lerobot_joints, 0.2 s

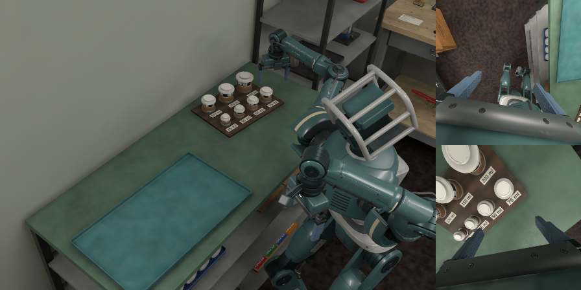R joints 81 146 -77 78 -85 99 -143, -92 -700 180, -1 -1 -100, -97 23 0, 110. L joints 156 31 -121 85 -37 105 -134, 377 176 428, 0 0 -100, 0 -100 0, 110. Torso joints 371. Base. Camera 952 791 1422, -34 -65 -67, -90 44 2
{"right_j1.pos": 81.4, "right_j2.pos": 145.6, "right_j3.pos": -76.9, "right_j4.pos": 78.0, "right_j5.pos": -85.1, "right_j6.pos": 99.2, "right_j7.pos": -143.1, "right_grip.pos": 100, "left_j1.pos": 156.2, "left_j2.pos": 30.8, "left_j3.pos": -120.7, "left_j4.pos": 85.4, "left_j5.pos": -37.4, "left_j6.pos": 105.0, "left_j7.pos": -134.0, "left_grip.pos": 100, "t1.pos": 370.5, "forward.pos": 0.0, "left.pos": 0.0, "turn_left.pos": 0.0}

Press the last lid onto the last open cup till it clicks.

{"right_j1.pos": 81.8, "right_j2.pos": 146.5, "right_j3.pos": -77.3, "right_j4.pos": 79.8, "right_j5.pos": -84.8, "right_j6.pos": 99.2, "right_j7.pos": -142.2, "right_grip.pos": 100, "left_j1.pos": 156.2, "left_j2.pos": 30.8, "left_j3.pos": -120.7, "left_j4.pos": 85.4, "left_j5.pos": -37.4, "left_j6.pos": 105.0, "left_j7.pos": -134.0, "left_grip.pos": 100, "t1.pos": 370.5, "forward.pos": 0.1, "left.pos": 0.0, "turn_left.pos": 0.0}
